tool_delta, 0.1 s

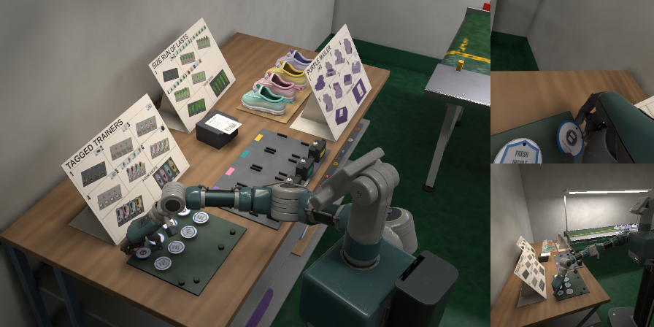R -295 1272 1089, -1 100 1, -98 -1 -21, 26, tips 16 18 106, 16 76 108, 6 43 72, -10 41 64, -21 39 58. Base. Camera 2115, 0 65 76, 100 0 0

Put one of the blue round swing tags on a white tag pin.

R501500496500500500499t500500500i500499500m500500500r500500500l500500500 B500500500
